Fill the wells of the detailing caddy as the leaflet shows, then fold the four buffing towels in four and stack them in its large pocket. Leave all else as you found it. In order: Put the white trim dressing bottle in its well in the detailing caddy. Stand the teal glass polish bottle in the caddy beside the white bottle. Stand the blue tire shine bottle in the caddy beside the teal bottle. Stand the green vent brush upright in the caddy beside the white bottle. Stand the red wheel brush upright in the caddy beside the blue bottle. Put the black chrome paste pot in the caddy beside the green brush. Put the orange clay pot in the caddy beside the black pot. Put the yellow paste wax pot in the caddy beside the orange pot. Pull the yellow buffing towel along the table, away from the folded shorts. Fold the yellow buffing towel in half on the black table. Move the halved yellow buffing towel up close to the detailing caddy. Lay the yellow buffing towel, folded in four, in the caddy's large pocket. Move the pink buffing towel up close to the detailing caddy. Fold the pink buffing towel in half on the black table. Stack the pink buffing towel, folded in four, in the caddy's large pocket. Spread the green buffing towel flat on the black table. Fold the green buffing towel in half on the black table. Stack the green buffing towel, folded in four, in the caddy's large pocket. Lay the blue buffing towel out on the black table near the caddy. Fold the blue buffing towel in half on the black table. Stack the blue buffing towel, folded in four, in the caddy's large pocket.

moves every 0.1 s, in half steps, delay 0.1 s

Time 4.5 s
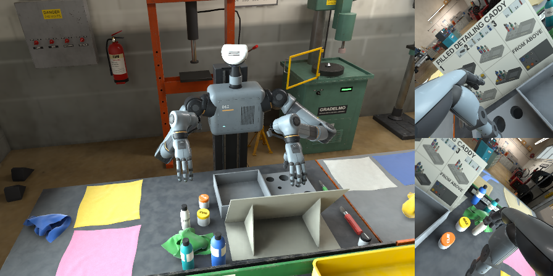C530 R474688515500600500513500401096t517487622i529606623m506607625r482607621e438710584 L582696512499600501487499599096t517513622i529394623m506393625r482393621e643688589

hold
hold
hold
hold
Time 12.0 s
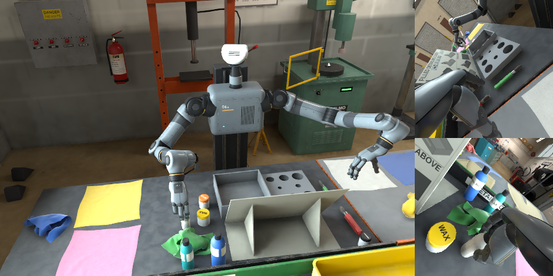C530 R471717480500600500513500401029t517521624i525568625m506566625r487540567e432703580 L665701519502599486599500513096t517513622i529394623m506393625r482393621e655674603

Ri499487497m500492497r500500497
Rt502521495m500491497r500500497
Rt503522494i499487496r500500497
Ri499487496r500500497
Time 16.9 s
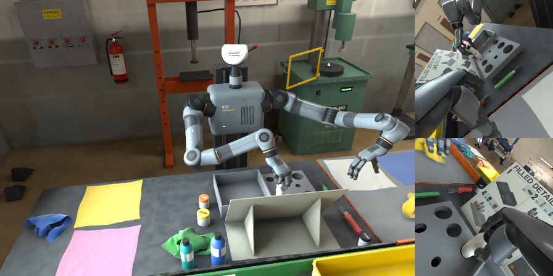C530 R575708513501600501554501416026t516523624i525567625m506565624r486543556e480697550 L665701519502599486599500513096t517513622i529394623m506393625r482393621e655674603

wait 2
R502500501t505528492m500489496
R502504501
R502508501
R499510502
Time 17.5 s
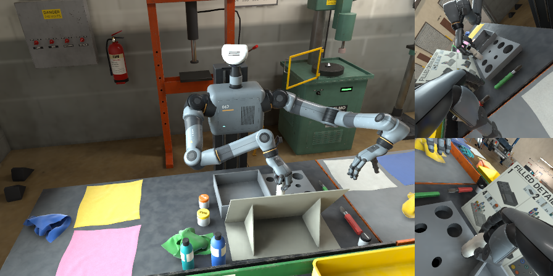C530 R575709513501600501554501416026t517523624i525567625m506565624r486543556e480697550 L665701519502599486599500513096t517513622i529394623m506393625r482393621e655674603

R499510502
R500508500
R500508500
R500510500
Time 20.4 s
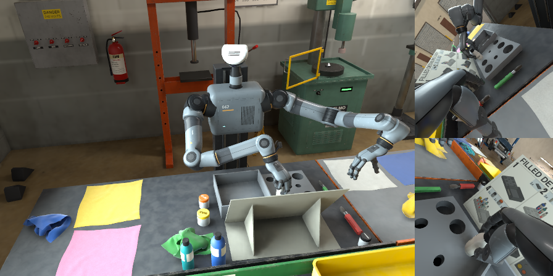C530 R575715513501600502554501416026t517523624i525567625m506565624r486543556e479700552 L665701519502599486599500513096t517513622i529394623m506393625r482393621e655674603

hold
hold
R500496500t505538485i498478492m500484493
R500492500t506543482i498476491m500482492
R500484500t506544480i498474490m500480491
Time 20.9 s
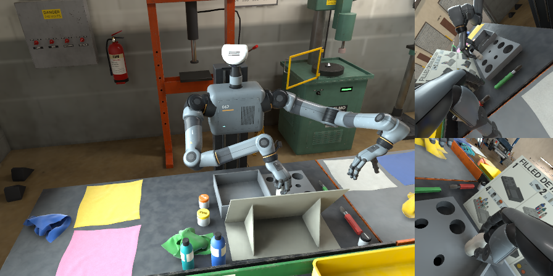C530 R575714513501600501554501416026t516523624i525567625m506565624r486543556e479700552 L665701519502599486599500513096t517513622i529394623m506393625r482393621e655674603

R500478500
R499476502
R499478502i498473490m500479490
R500484500
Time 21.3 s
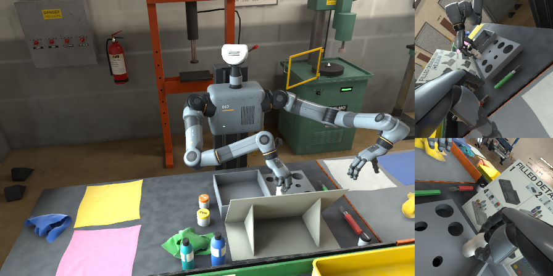C530 R575710513501600501554500416025t516524623i525567625m506565625r486543556e480698551 L665701519502599486599500513096t517513622i529394623m506393625r482393621e655674603

R500490500
R500494500
hold
hold
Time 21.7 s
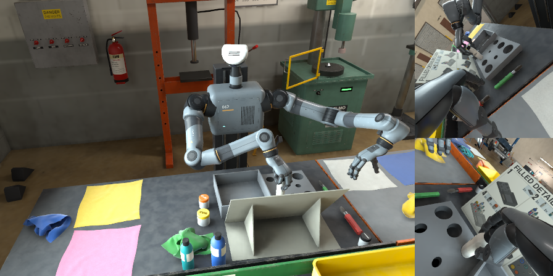C530 R575708513501600501554501416025t516524623i525567625m506565625r486543556e480697550 L665701519502599486599500513096t517513622i529394623m506393625r482393621e655674603

hold
R500502500
R500504500
R499510502
R499514502t508543481
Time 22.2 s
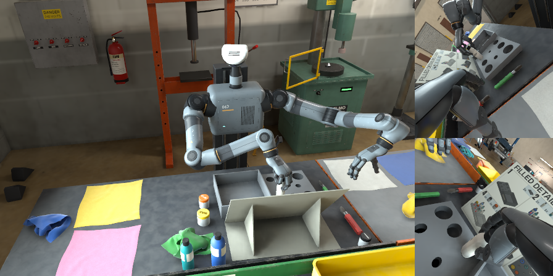C530 R575708513501600501554501416025t516524623i525567625m506565625r486543556e480698550 L665701519502599486599500513096t517513622i529394623m506393625r482393621e655674603

R500514500
R500516500
R500516500
R497516500
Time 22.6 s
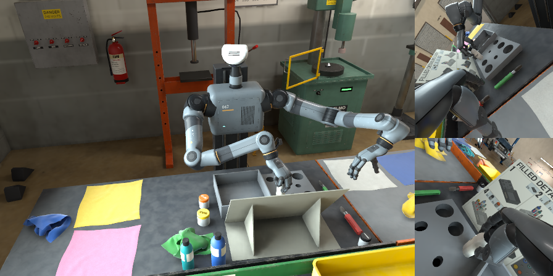C530 R575712513501600501554501416025t517524623i525567625m506565625r486543556e479699551 L665701519502599486599500513096t517513622i529394623m506393625r482393621e655674603

R497516500
R500516500
R500516500
R500516500
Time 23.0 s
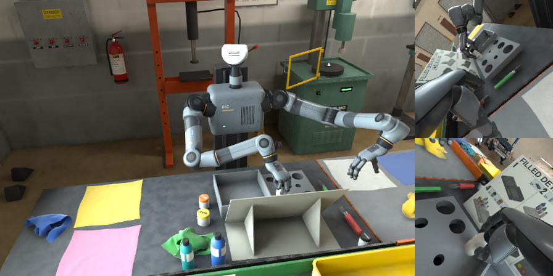C530 R575715513501600501554500416025t517524623i525567625m506565624r486543556e479700552 L665701519502599486599500513096t517513622i529394623m506393625r482393621e655674603

R500518500
R500520500
hold
hold
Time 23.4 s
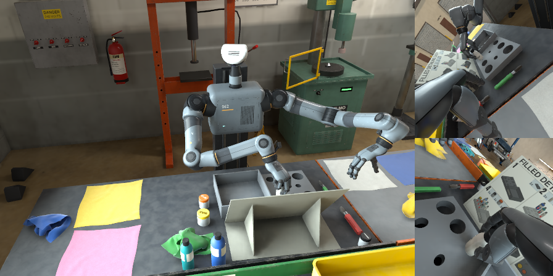C530 R575715513502600500554499416025t516523623i525567625m506565624r486543556e478700553 L664701519502599486599500513096t517513622i529394623m506393625r482393621e655674603

hold
R500516497
R500512497
R501508498
R500504500
R498500499
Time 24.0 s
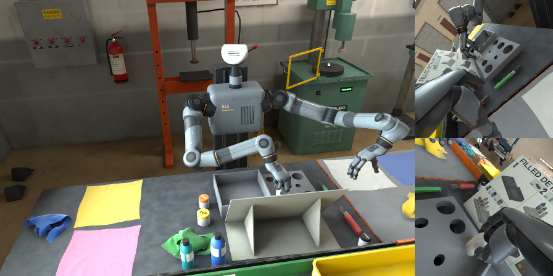C530 R575715513502600501554500416025t517524624i525567625m506565624r486543556e479700552 L665701519502599486599500513096t517513622i529394623m506393625r482393621e655674603

R500498500
R500496500
hold
hold
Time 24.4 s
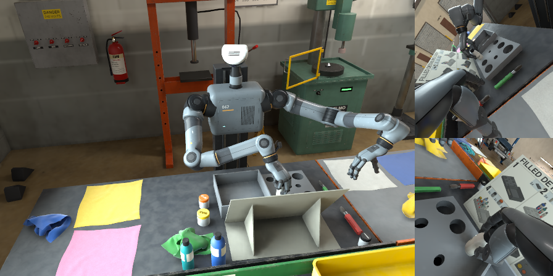C530 R575715513501600501554501416025t517524624i525567625m506565624r486543556e479700552 L665701519502599486599500513096t517513622i529394623m506393625r482393621e655674603

hold
R500500500
R500504500
hold
hold
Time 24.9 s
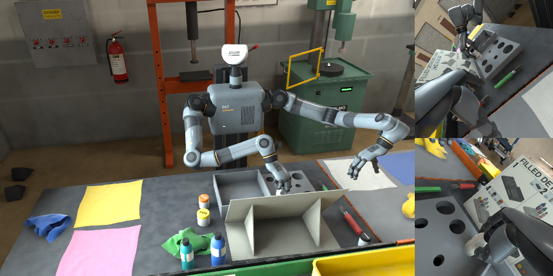C530 R575715513501600501554500416025t517524624i525567625m506565624r486543556e479700552 L665701519502599486599500513096t517513622i529394623m506393625r482393621e655674603

Rt505534488i498479493m500484493
Rt502512497i499493498m500494498
Rt500499500i500501500m500501500
Rt500499500
Rt500499500i500502500m500502500
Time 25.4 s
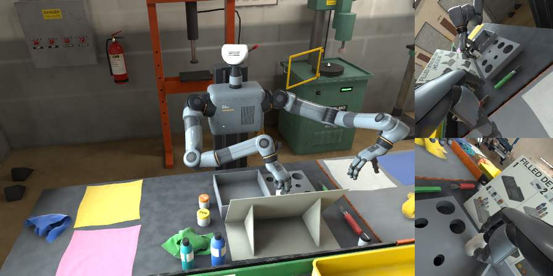C530 R575715513501600501554500416029t517521624i525568625m506566625r486543556e479700552 L665701519502599486599500513096t517513622i529394623m506393625r482393621e655674603

Rt500499500i500502500m500503500
Rt500497500i501506500m500506500r500499502
Rt500492499i501510499m500511500r500499505
Rt500490500i501512499m500514500r500497506
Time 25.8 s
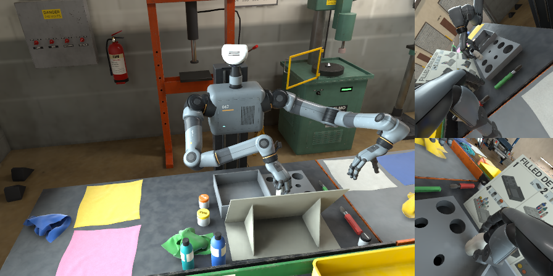C530 R575715513501600501554501416036t517519624i526572626m506570625r487542557e479700552 L665701519502599486599500513096t517513622i529394623m506393625r482393621e655674603

Rt500493500i501508499m500510500r500498506
Rt500497500r500499505
Rr500500504
hold
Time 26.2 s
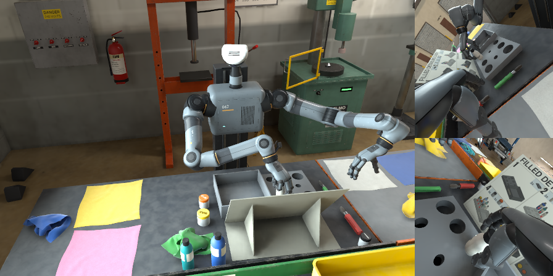C530 R575715513501600501554501416054t517511623i527582624m506582625r487540564e479700552 L665701519502599486599500513096t517513622i529394623m506393625r482393621e655674603

hold
R499488502t500498500i500502500m500502500
R499474502t500492500i501508500m500508500
R502454501t500492500i501508500m500509500r500500501
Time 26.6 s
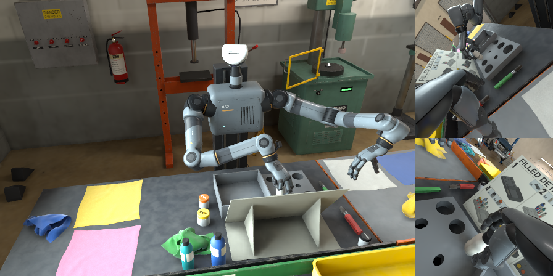C530 R575714513501600501554500416056t517510623i527583624m506583625r487540566e479700552 L665701519502599486599500513096t517513622i529394623m506393625r482393621e655674603

R500436500e512472479
R497426500
R491426498
R466436491500502500500
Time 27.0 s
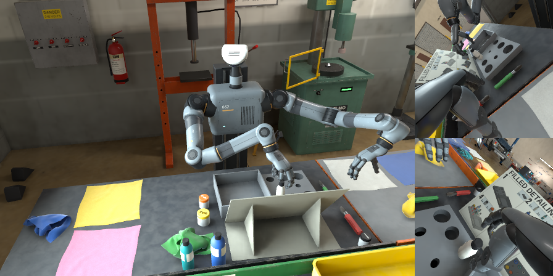C530 R575700513501600501554500416070t517503623i528590624m506591625r487540567e481695548 L665701519502599486599500513096t517513622i529394623m506393625r482393621e655674603

R437454480500506500500
R415476475500508500500
R404490472500508500500
R403496471500508500500
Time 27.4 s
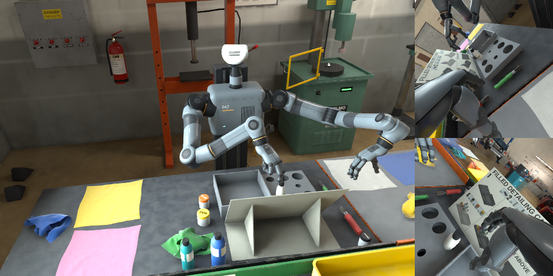C530 R560691509502600501550500413071t517503623i528590624m506591625r487540567e475693547 L665701519502599486599500513096t517513622i529394623m506393625r482393621e655674603

R403496471502510501500
R404496472500510503500
R406496471499510502500
R406496471499510502500
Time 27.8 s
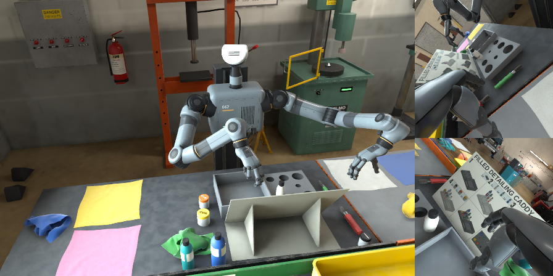C530 R539690503502600501544500410071t517503623i528590624m506591625r487540567e462696551 L665701519502599486599500513096t517513622i529394623m506393625r482393621e655674603

R403496471500508503500e440498524
R404496472502508501500
R404496472500510500500
R403496471499510502500
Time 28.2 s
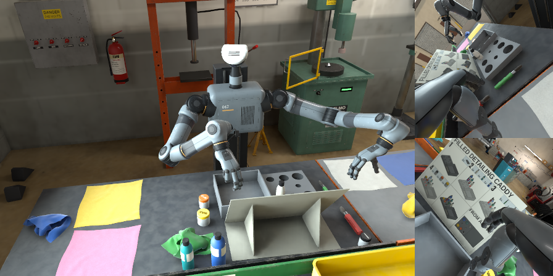C530 R518690496501600501538500407071t517503623i528590624m506591625r487540567e449696557 L665701519502599486599500513096t517513622i529394623m506393625r482393621e655674603

R404496469499510502500
R409496463499510502500
R413496456500510503500
R421498442502510501500
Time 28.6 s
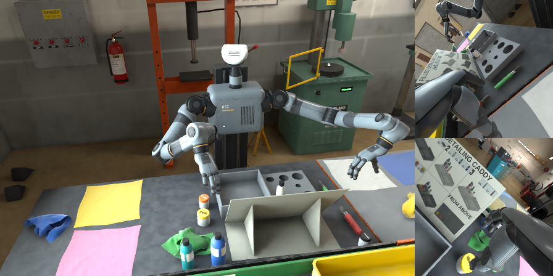C530 R497689489501600500531500405071t517503623i528590624m506591625r487540567e440696563 L665701519502599486599500513096t517513622i529394623m506393625r482393621e655674603

R432500428500510500500
R448500418499508502500
R463498409499508502500
R475500403497508500500
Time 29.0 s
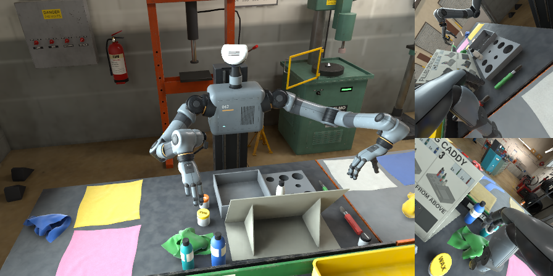C530 R483689472500600501524501403071t517503623i528590624m506591625r487540567e438691561 L665701519502599486599500513096t517513622i529394623m506393625r482393621e655674603

R483502402497508500500
R486502402497508500500
R487502400497508500500
R489504402497508500500
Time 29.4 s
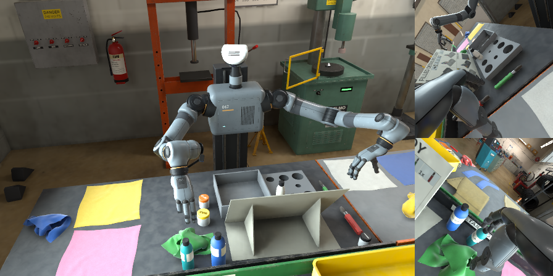C530 R479689451500600501518501402071t517503623i528590624m506591625r487540567e445683551 L665701519502599486599500513096t517513622i529394623m506393625r482393621e655674603

R490508407499508502500
R494522434
R497536462497502500500
R497534485
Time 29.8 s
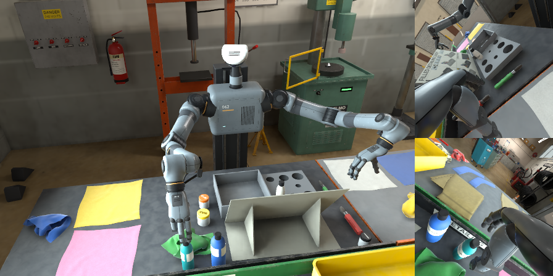C530 R476693434500600502514501401071t517503623i528590624m506591625r487540567e457672541 L665701519502599486599500514096t517513622i529394623m506393625r482393621e655674603

R501522496
hold
R502504501
hold
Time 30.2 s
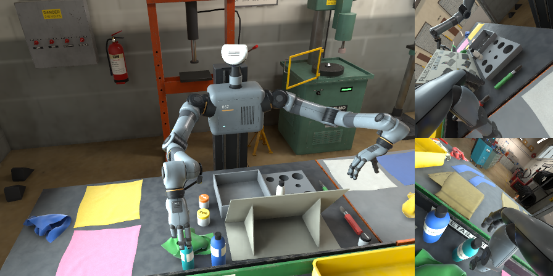C530 R476697433500600500514500401071t517503623i528590624m506591625r487540567e458673541 L665701519502599486599500513096t517513622i529394623m506393625r482393621e655674603

hold
hold
hold
R500504500t500504500i500496500m500495500
R500512500t500508501m500497500r500500499
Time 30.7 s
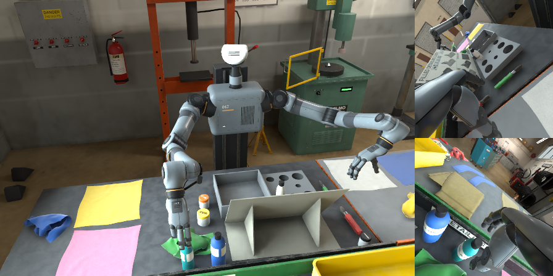C530 R476697433500600500514500401071t517503623i528590624m506591625r487540567e458674541 L665701519502599486599500513096t517513622i529394623m506393625r482393621e655674603

R500526500t500504500m500498500r500501500
R500536497t500504500i500497500m500498500
R500542497t501510499i500494500m500494499r500501498
R498542499t500499500i500499500m500498500r500499500
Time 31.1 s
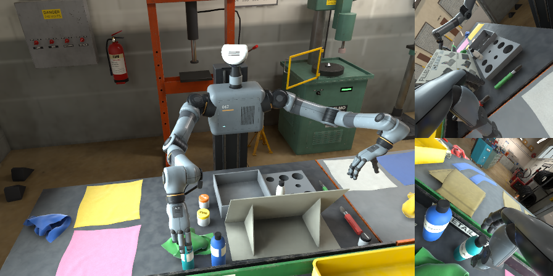C530 R476703432500600500514500401060t517509624i527586624m506587625r487541567e458676542 L665701519502599486599500513096t517513622i529394623m506393625r482393621e655674603

R500540500i500501500r500499500
R500538500
R500530500
R498518499
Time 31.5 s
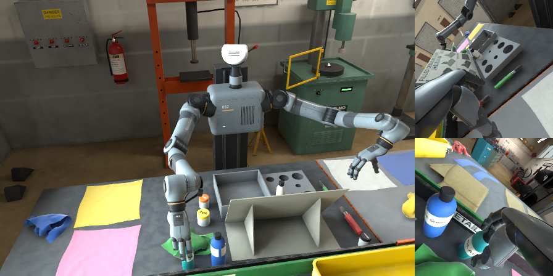C530 R476712432500600500514500401060t517508624i527585624m506586625r487540566e459679543 L665701519502599486599500513096t517513622i529394623m506393625r482393621e655674603

hold
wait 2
R500500500
Rt500503500i500497500m500497500
Rt500505500i499494500m500495500
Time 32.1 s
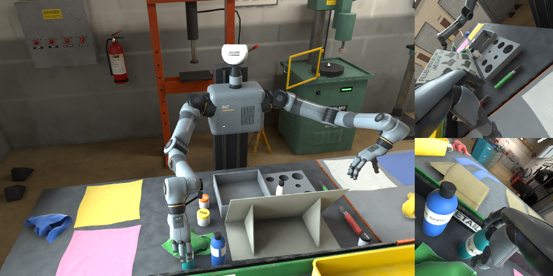C530 R476714432500600500514500401061t517508624i527585624m506586625r487540566e459680543 L665701519502599486599500513096t517513622i529394623m506393625r482393621e655674603

Rm500495500
Rt500504500i500495500m500495500
Rt500504500i500495500m500495500
Rt500504500i500495500m500495500
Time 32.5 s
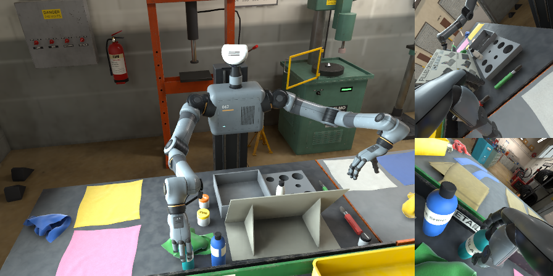C530 R476714432500600500514500401049t517513624i526579624m506580625r487540566e459680543 L665701519502599486599500513096t517513622i529394623m506393625r482393621e655674603

Rt500504500i500496500m500495500
Rt500504500i500496500m500495500
Rt500504500i500496500m500495500
Rt500504500i500496500m500495500
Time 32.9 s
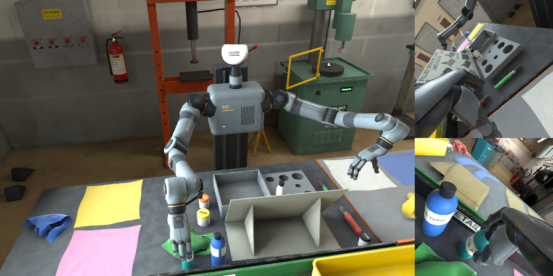C530 R476714432500600500514500401040t517517624i526574624m506573625r487540566e459680543 L665701519502599486599500513096t517513622i529394623m506393625r482393621e655674603

Rt500499500i500501500m500495500
Rt500504499i500498500m500498499
Rt501515497i500494499m500494498r500501498
Rt502521496i499491498m500493497r500500497
Rm500492497
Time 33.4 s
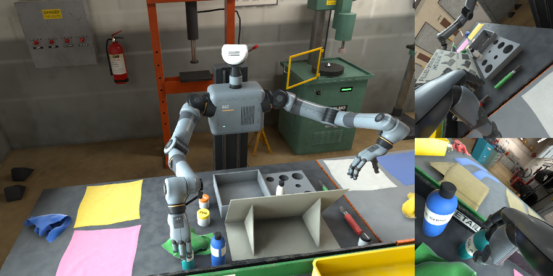C530 R476714432500600500514500401037t517518623i526573625m506571625r487540566e459680543 L665701519502599486599500513096t517513622i529394623m506393625r482393621e655674603

Ri499490498m500491497r500500497
Rr500500497
hold
Rr500500497
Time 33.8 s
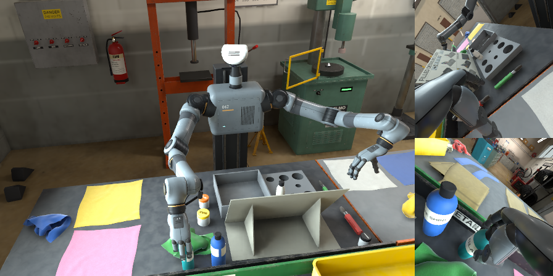C530 R476714432500600500514500401035t517520623i526573624m506570624r487540562e459680543 L665701519502599486599500513096t517513622i529394623m506393625r482393621e655674603

R500498500
R499488502
R500474503r500501498
R500452503
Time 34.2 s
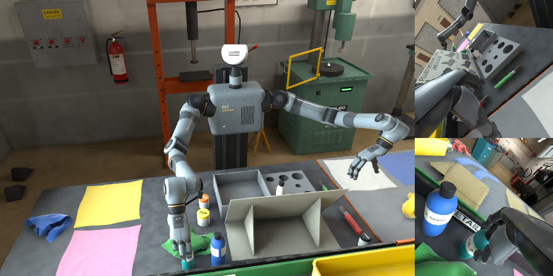C530 R476713432500600500514500401035t517520623i526573624m506570624r487540559e459680543 L665701519502599486599500513096t517513622i529394623m506393625r482393621e655674603

R499434504t502520496i499490498m500490497r500501498
R499422507t502523495i499488498m500489497r500501499
R501422511t502525493i499487497m500488496r500501499
R503430531t502526493i499486497r500501499
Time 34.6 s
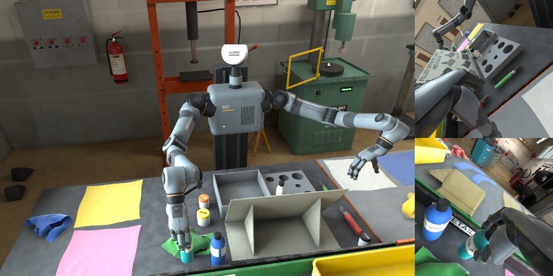C530 R476700433500600500514500401035t517520623i526573624m506570624r487541557e458676542 L665701519502599486599500513096t517513622i529394623m506393625r482393621e655674603

R508442555500498500500r500501499e458512520
R513464577500494500500t503526493m500487495
R514486591
R517496598503494500500
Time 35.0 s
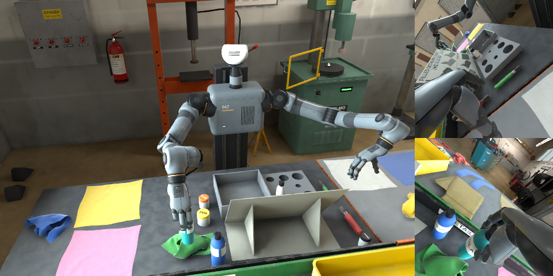C530 R478688444500600499516499401034t516520623i526573625m506570625r486543556e450678546 L665701519502599486599500513096t517513622i529394623m506393625r482393621e655674603

R517498598503492500500
R517500598
R518498599503494500500
R521498599503492500500
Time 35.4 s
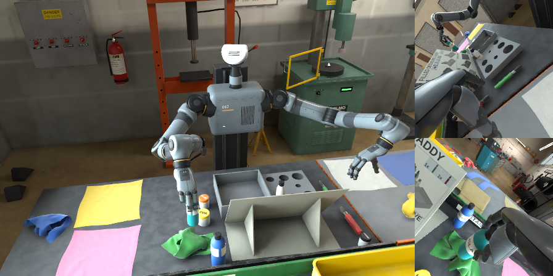C530 R481688465500600499520499402034t516520623i526572625m506570624r486543556e441688556 L665701519502599486599500513096t517513622i529394623m506393625r482393621e655674603

R523500596501492498500
R533500593501492498500
R544500589503492500500
R556502581503490500500
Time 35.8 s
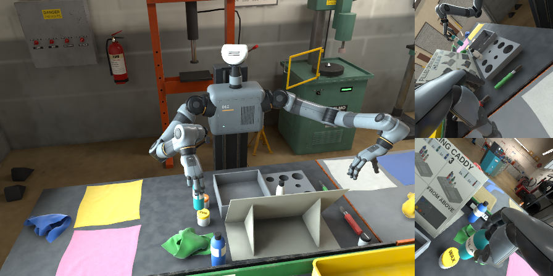C530 R487687486500600499526499403034t516520623i526572625m506570624r486543556e436695565 L665701519502599486599500513096t517513622i529394623m506393625r482393621e655674603

R567502574503488500500
R575502563502488501500
R583502553502488501500
R588504547503488500500
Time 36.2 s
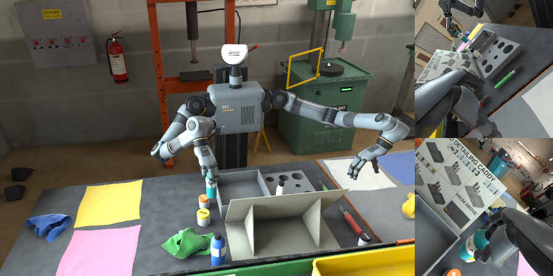C530 R501687502500600499533499406034t516520623i526572625m506570624r486543556e438698567 L665701519502599486599500513096t517513622i529394623m506393625r482393621e655674603

R590504544501488498500
R592504542501488498500
R591502540501488498500
R591502540500488500500
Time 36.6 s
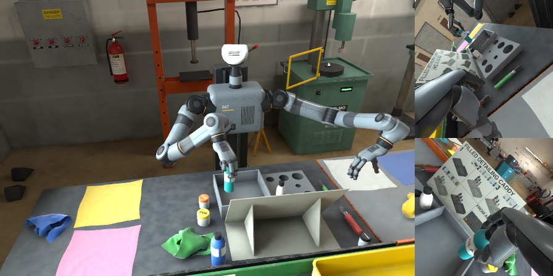C530 R520689512500600500541500409034t516520623i526572625m506570624r486543556e446698561 L665701519502599486599500513096t517513622i529394623m506393625r482393621e655674603

R588504540500488500500
R590504541501488498500
R590502541501488498500
R590502541500486500500
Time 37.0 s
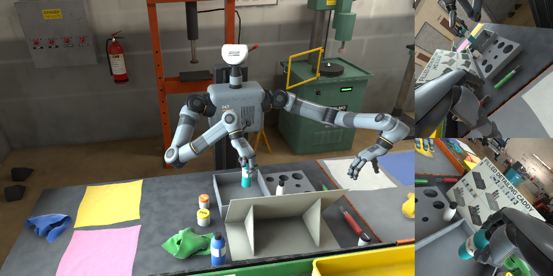C530 R540689520500600500549500413034t516520623i526572625m506570624r486543556e458697554 L665701519502599486599500513096t517513622i529394623m506393625r482393621e655674603

R590502538498486499500
R589504536500488497500
R590504528501488498500
R587502510501490498500
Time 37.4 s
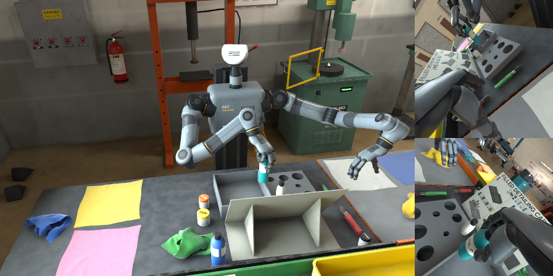C530 R560690529500600500557500418034t516520623i526572625m506570624r486543556e472695549 L665701519502599486599500513096t517513622i529394623m506393625r482393621e655674603

R582502494498490499500
R574502475498490499500
R568502462501492498500
R562504457501492498500e530466485
